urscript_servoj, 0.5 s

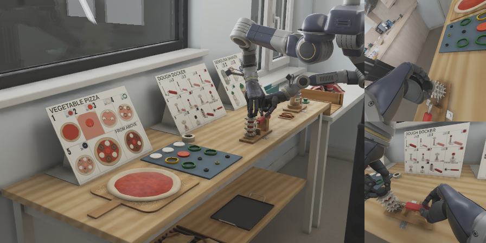R joints 93 45 -123 108 54 -29 35, 410 -106 88, -1 67 -74, 100 2 0, 0, tips 16 38 123, 16 59 124, 7 45 65, -10 42 58, -21 41 53. L joints -8 94 -128 63 -55 94 16, 409 37 129, 0 0 -100, 71 -70 0, 22, tips 15 -28 124, 24 -65 125, 6 -66 125, -10 -42 56, -22 -42 51. Torso joints 707. Base. Camera -492 1786 713, 56 -77 -31, -81 -59 0
servoj([1.6276, 0.7819, -2.1432, 1.8762, 0.9341, -0.5068, 0.6183]) # right
rq_move(255) # right
set_thumb([0.016, 0.038, 0.123]) # right
set_index([0.016, 0.059, 0.124]) # right
set_middle([0.007, 0.045, 0.065]) # right
set_ring([-0.010, 0.042, 0.058]) # right
set_little([-0.021, 0.041, 0.053]) # right
servoj([-0.1469, 1.6391, -2.2406, 1.0934, -0.9652, 1.6395, 0.2776]) # left
rq_move(196) # left
set_thumb([0.015, -0.028, 0.124]) # left
set_index([0.024, -0.065, 0.125]) # left
set_middle([0.006, -0.066, 0.125]) # left
set_ring([-0.010, -0.042, 0.056]) # left
set_little([-0.022, -0.042, 0.051]) # left
set_torso([0.707])
set_base([0.000, 0.000, 0.0000])

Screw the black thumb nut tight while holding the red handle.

servoj([1.6270, 0.7827, -2.1434, 1.8738, 0.9358, -0.5074, 0.6169]) # right
rq_move(254) # right
set_thumb([0.015, 0.038, 0.123]) # right
set_middle([0.007, 0.044, 0.067]) # right
set_ring([-0.010, 0.041, 0.059]) # right
servoj([-0.1575, 1.6405, -2.2419, 1.0951, -0.9742, 1.6406, 0.2663]) # left
rq_move(185) # left
set_thumb([0.015, -0.025, 0.124]) # left
set_index([0.023, -0.068, 0.125]) # left
set_middle([0.006, -0.068, 0.125]) # left
set_ring([-0.011, -0.042, 0.056]) # left
set_little([-0.021, -0.041, 0.051]) # left
set_base([0.000, 0.000, -0.0001])
